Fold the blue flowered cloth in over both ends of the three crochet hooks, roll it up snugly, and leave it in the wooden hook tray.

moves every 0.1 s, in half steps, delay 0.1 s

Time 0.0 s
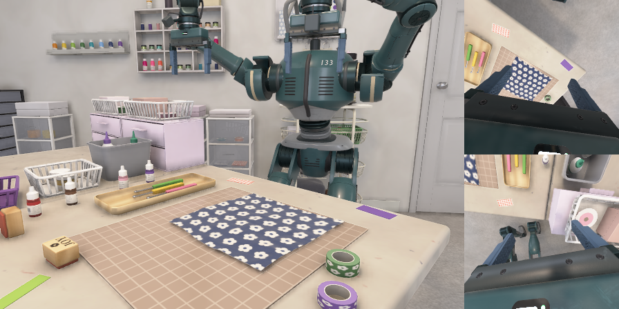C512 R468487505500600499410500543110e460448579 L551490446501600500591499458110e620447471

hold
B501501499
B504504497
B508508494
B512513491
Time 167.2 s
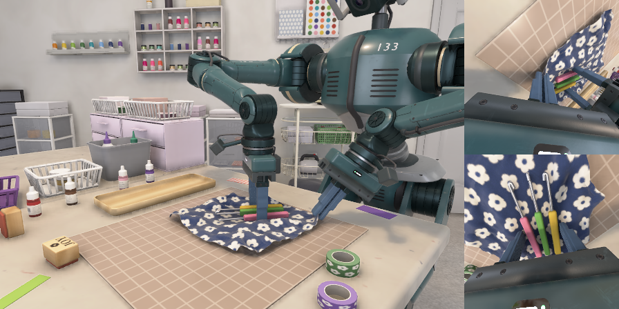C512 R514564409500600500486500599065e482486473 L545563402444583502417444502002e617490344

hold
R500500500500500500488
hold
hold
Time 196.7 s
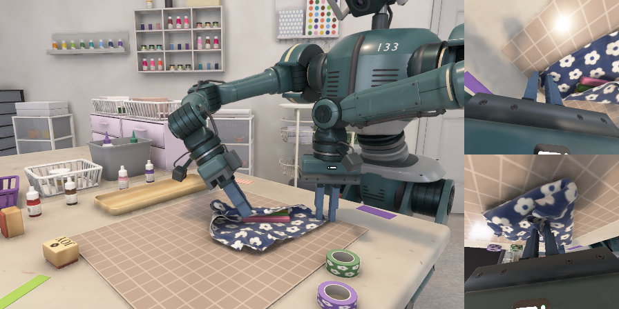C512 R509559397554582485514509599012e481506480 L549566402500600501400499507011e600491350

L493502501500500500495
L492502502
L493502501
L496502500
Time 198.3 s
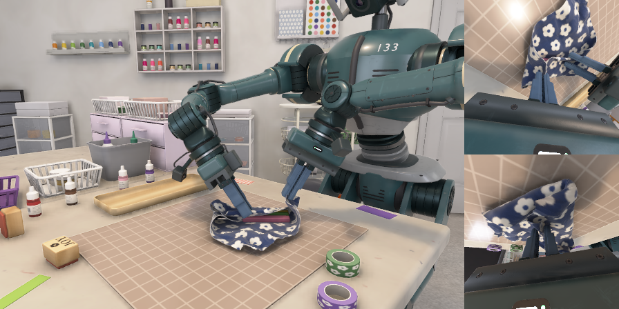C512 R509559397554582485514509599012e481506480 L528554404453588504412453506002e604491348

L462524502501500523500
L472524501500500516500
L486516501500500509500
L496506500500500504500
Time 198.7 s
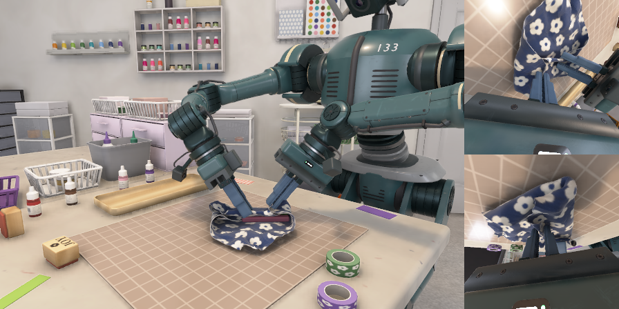C512 R509559397554582485514509599012e481506480 L521559405441580505420440506002e605499349

hold
hold
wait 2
R499506486502498501500 L500500500
R497510471505496503524
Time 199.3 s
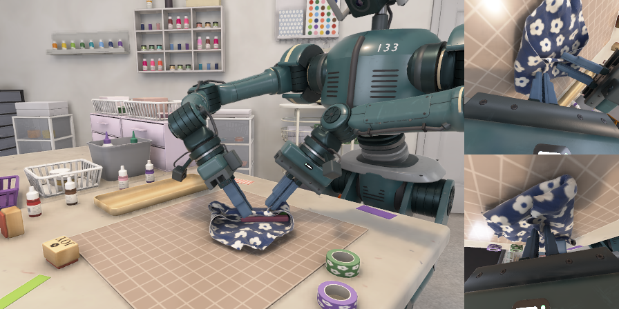C512 R509559397554582485514509599012e481506480 L521559405440580505421439505002e605500349

R498510465512494511500
R498506465517492518500
R497490460512494525500
R496478452505498532500
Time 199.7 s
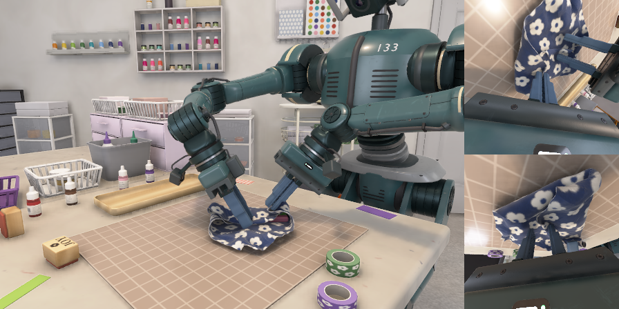C512 R508561390549587494509502600031e486504468 L521559405440580505421439505002e605500349

R497478451502500535500
R499482452503500533500
R498488453503500533500
R497492455503500533500
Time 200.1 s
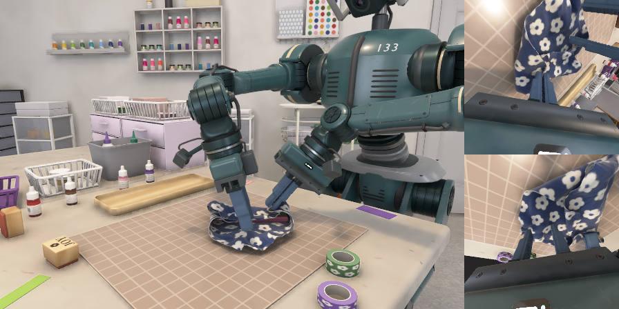C512 R508557380526597498508500600036e492496456 L521559405440580505421439506002e605500349

R498492458501500532500
R498492462501500528500
R499496477500500516500
hold
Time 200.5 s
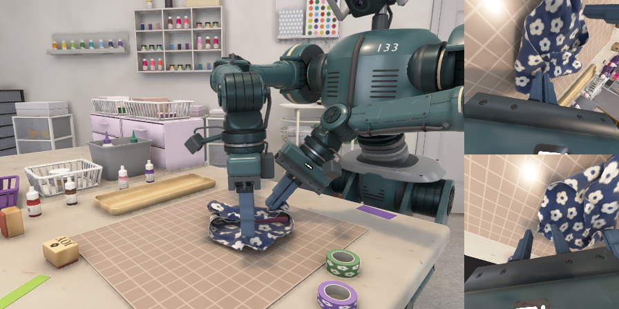C512 R507555370503600500508500600036e502491445 L521559405440580505421439505002e605500349

R498502499499500502500
hold
R502502501
R505518503
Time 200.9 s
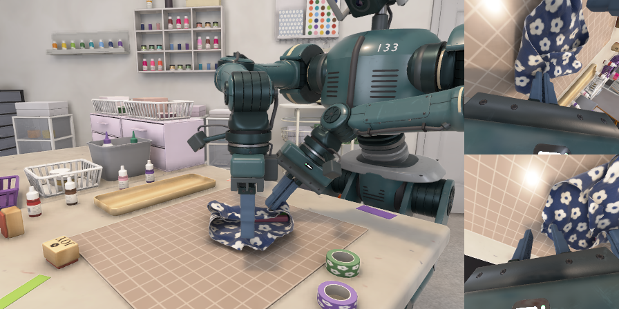C512 R507555369500600499508501600036e503491444 L521559405440580505421439506002e605500349

R506536506
R505538503
R502530501
R502526501
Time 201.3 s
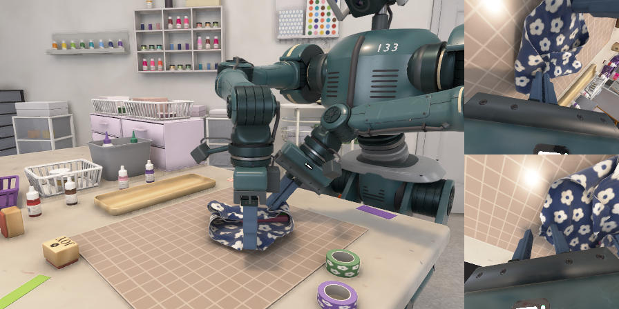C512 R508561370500600499508501600036e503494444 L521559405440580505421439505002e605500349

R500524500500500500493
R500514504
R501506507500500500489
R500504509
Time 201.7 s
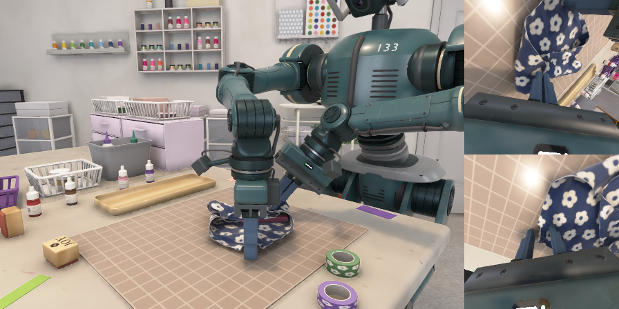C512 R508565371500600499508501600029e503496444 L521559405440580505421439506002e605500349

R501504507500500500492
R500504509
R501504507500500500495
R501504510
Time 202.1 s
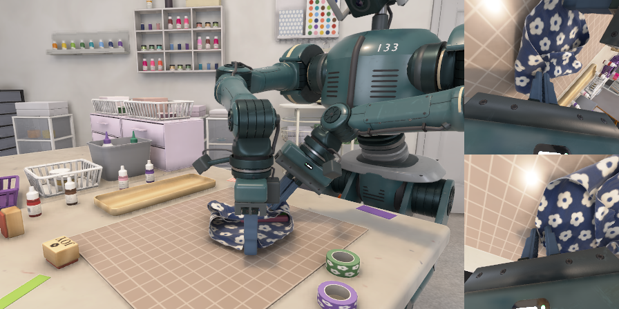C512 R508565372500600499508501600014e502496446 L521559405440580505421439505002e605500349

R501504510500500500495
R501504510
R501504507
hold
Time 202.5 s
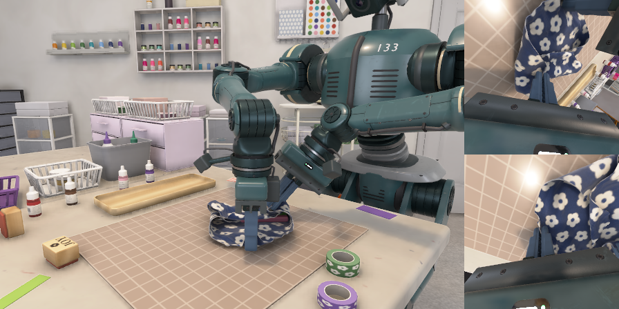C512 R509565374499600499508501600002e500496447 L521559405440580505421439505002e605500349

hold
R499504502501500498490
hold
hold
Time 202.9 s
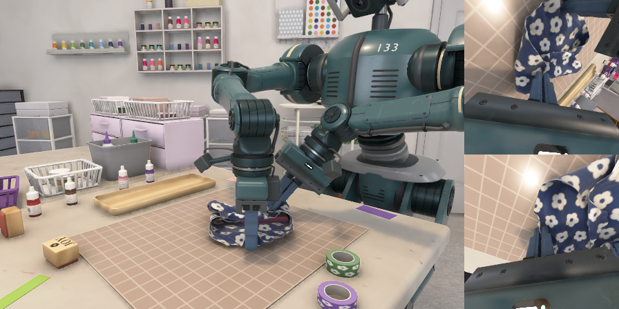C512 R509565374500600499508501600002e500496448 L521559405440580505421439505002e605500349

R500488509499500493500
R500472513498500483500
R500462516496500478500
R500464521496500478500
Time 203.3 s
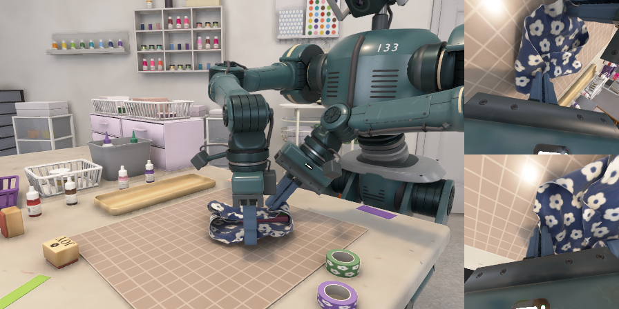C512 R509562376506600499508501600002e497495450 L521559405440580505421439505002e605500349

R501468523496500478500
R500470525497500476500
R500474530497500476500
R502476535494498477500
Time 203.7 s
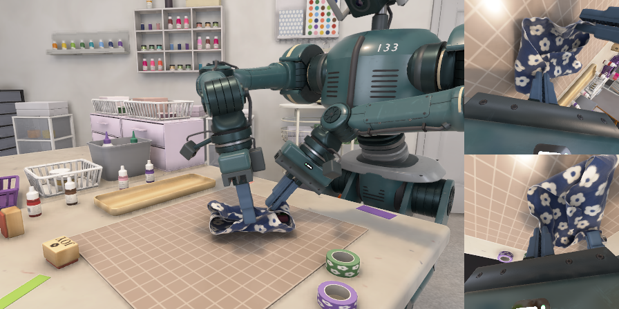C512 R509555381523597496508503600002e491495458 L521559405440580505421439505002e605500349

R501480539494498478500
R500482546494498478500
R501488548493500480500
R502492551493500483500
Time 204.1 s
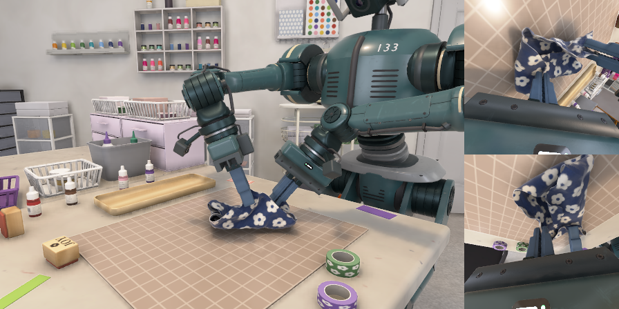C512 R509550390539592491508506600002e484497469 L521559405440580505421439505002e605500349

R504500552493498487500e478508561
R504506552493498492500
R505514550494500494500
R506520548494500499500 L500500500500500500510
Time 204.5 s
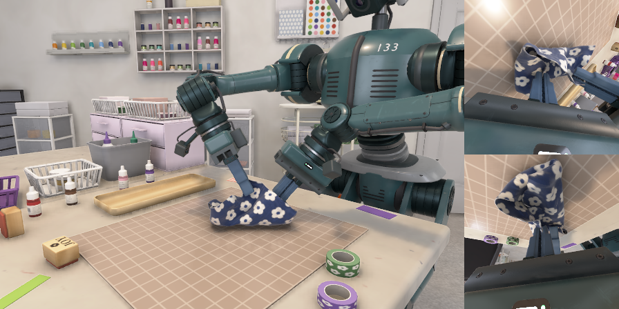C512 R510550401548587487508511599002e479499483 L521559405440580505421439505002e605500349

R506526544494500506500 L500500500500500500508
R506530540495500509500 L502496501500500500512
R505530532494502511500 L517478502
R505530525493502512500 L537458504501500498500
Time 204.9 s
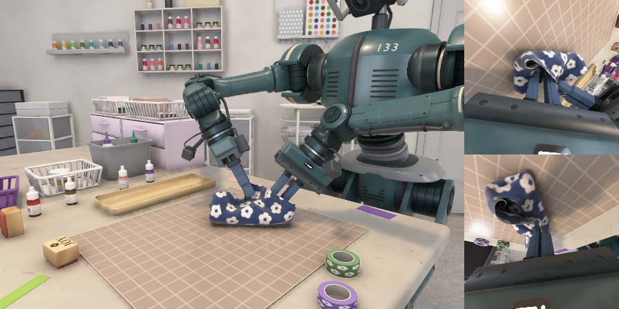C512 R511555411546587483508516598002e477501495 L521559405440580505421439506016e605500349

R507526517495502513500 L552446501500500491500e525452486
R505522512496502512500 L561444497499500481500
R502512505496502507500 L569444494498500474500
L571446491496500473500
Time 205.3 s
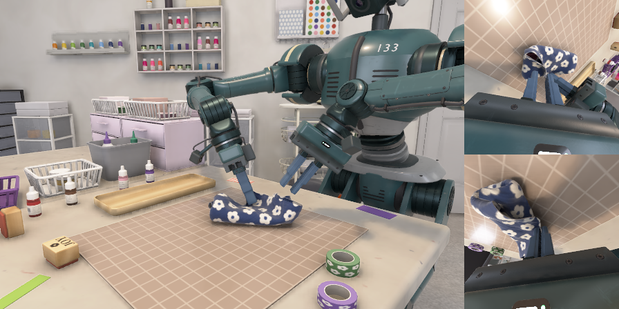C512 R512561415537590478508521598002e477502500 L532548405445584505417445505016e610491346

L559456491497500476500
L544466494499502481500
L524482497499502488500
L507494499500500496500
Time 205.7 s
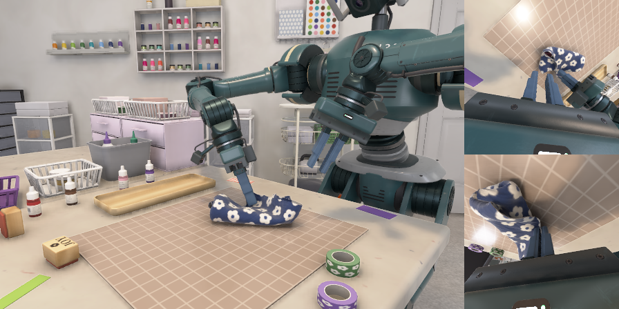C512 R512561415536591477508521597002e477502501 L545538403460592503408460507016e616481345

hold
hold
L489520478500500509490e522514494
L477542458501500519500e541534491
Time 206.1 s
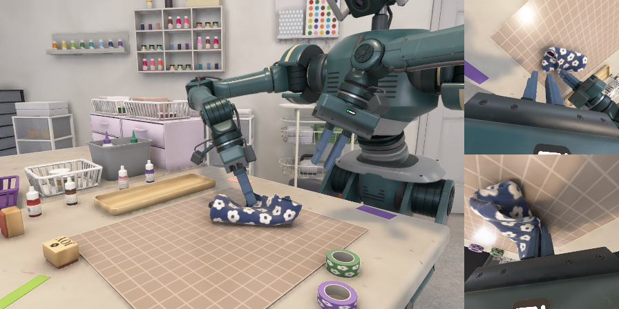C512 R512561415536591477508521597002e477502501 L546537403462593503408462506016e616480345

L470554445503500524500e553548490
Re501502498 L466556445503500529500e554554493
L467550460502500530500e541554499
Re498492499 L471542482501500528500e529552502
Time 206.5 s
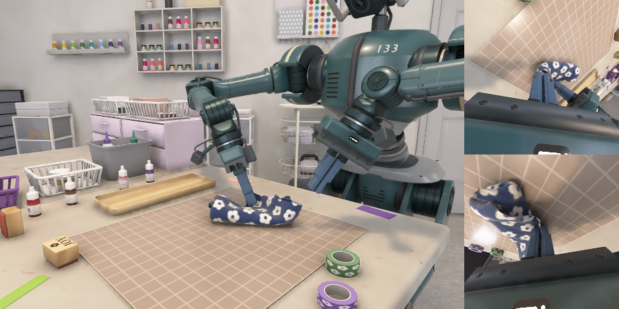C512 R512561415536591477508521597002e477502501 L539548393447585505416447506002e626490343

L476532507502498526500e509550505
L479520530502498522500
R499502502502500501500 L483510541501500512500
R498504504501500503500 L484506539
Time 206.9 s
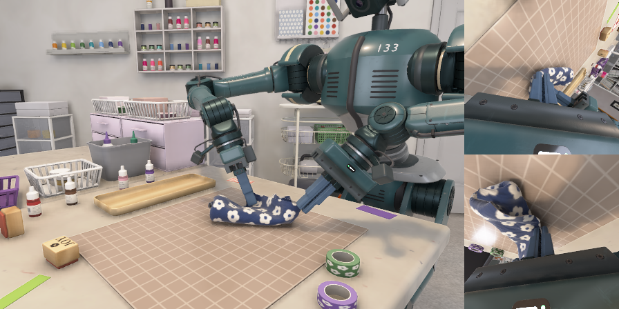C512 R512561415536591477508521597002e477502501 L534556393432573506427432504002e629501344

R498506504 L484506534
R498506504501500503500 L484508530
R498506504500502504500 L483508527e473532513
R498504504 L484506525
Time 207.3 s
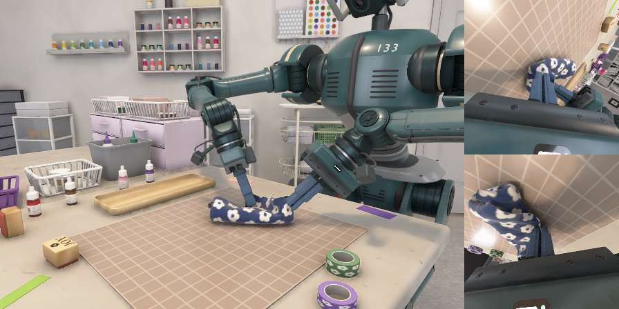C512 R512562416534591478507521598002e477502501 L530557401431572506428430505002e621506346

L491504516
L497502505
hold
hold
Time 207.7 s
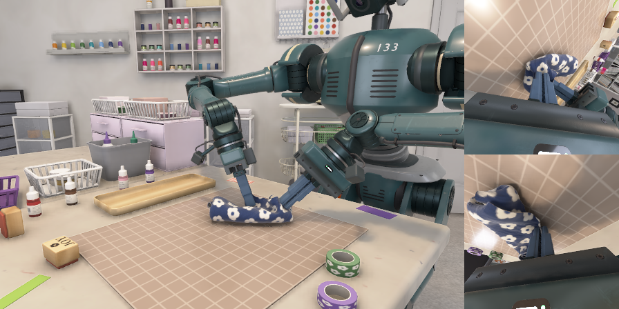C512 R511563416533592477508521597002e477501501 L528558405431572506428430505002e617510347

R502500505497500501500 L499500502
R503500511 L498500504
R504500514496500500500 L496500507
R504500514496500500500 L496500507
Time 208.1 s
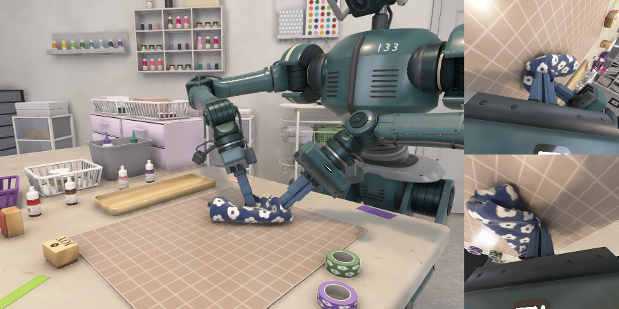C512 R512563418532592476508522597002e477501503 L528558405431572506428430505002e617510348

R503500515 L497500505
R501500514 L497500505
R501502514 L497502505
R502502513 L497502505
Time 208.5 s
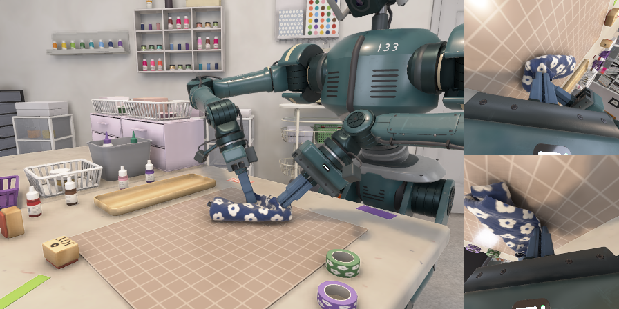C512 R512563421532591474508524597002e477501507 L527558407431572506428430505002e615511348

R502502508 L498500504
hold
R500500500
hold
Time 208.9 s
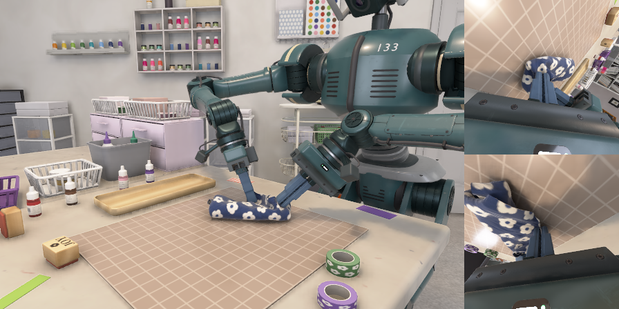C512 R513563423532591475508524597002e477501509 L527558407431572506428430505002e615511348

R500500500500500500510
R501500503
R501500507500500500510
R501500512
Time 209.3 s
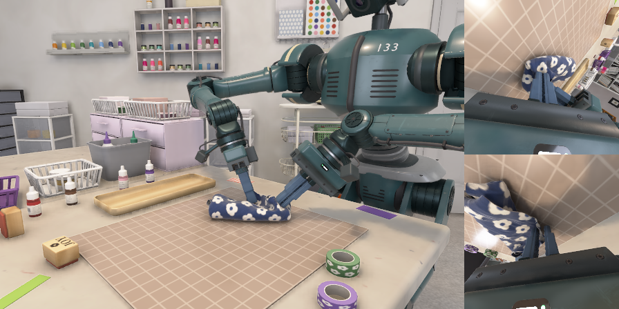C512 R513563423532591475508524597016e477501509 L527558407431572506428430505002e615511348

R501500514
R500498521
R501490523
R501470514
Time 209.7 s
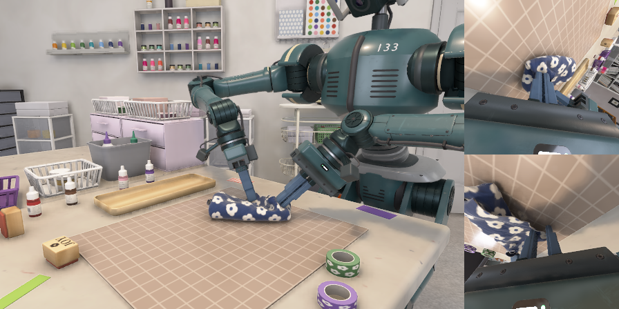C512 R513563427532591475508524597018e477501512 L527558407431572506428430505002e615511348

R496452498502500501540 L502500501
R496450470510500503540 L504496500
R495458445519500503540 L507492499
R497472430525500504540 L513488498
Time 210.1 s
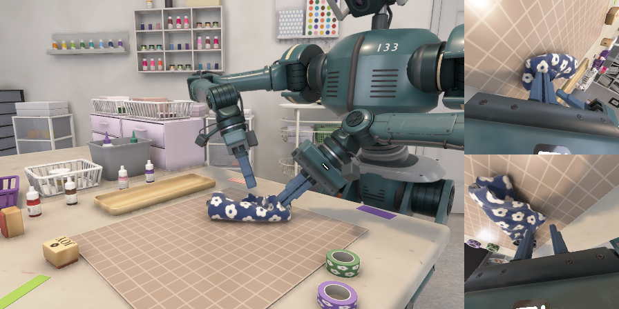C512 R512553424531593479508520598036e476497510 L527557407431572506428430505002e615511348

R498484428527500505540 L514484499
R499492438522500505540 L514484499
R500494457514500503500 L514486499
R500498479507500504500 L509490500
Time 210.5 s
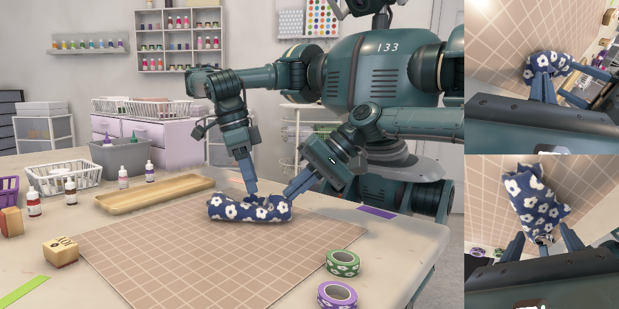C512 R512550409528596496508502600072e478494486 L530554407431572506428430505002e617510347

R499500493
L500500500
hold
L503498499501500498500
L521482495499500488500
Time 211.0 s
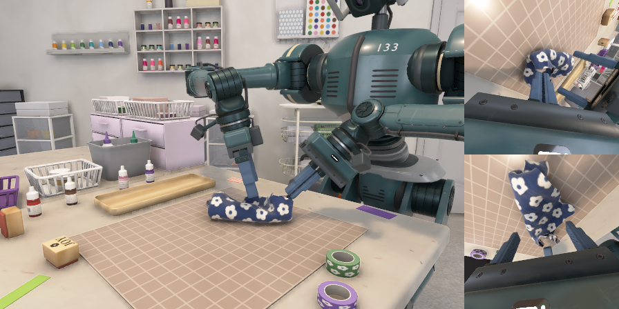C512 R512550408527596498507500600090e479493482 L531553407431572506428430505002e618509347

R503500499 L539466491497500476534e496440486
R514504496501500512500 L554464488497500469500
R524508493500500525500e509478466 L566470483498500465500
R530510491502500530500 L576482477498500465500
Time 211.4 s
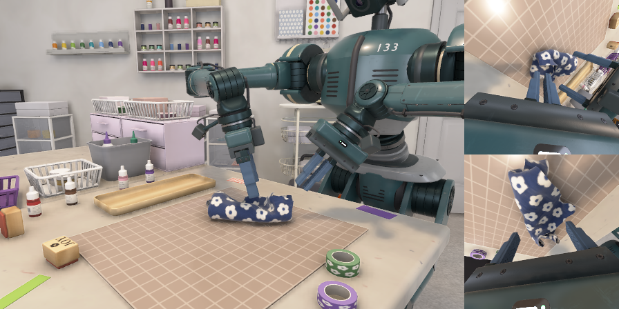C512 R513550408524597498508500600090e479493481 L539548405442582504419442506013e618499345

R529512493503500529500 L584494475498500465500e541460492
R523520494502500522500 L588500472497500464500
R515532497501500514500 L587504474497500464500
R507540499501500507500 L573504478498500470500
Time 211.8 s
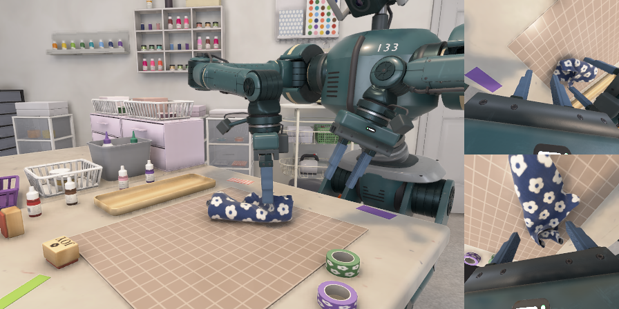C512 R519553406503600499507501600090e482488472 L557545400465594503406465506036e627491343

R503538499 L555502482499500477500
R500538500 L531500489
R500534500
R500520500
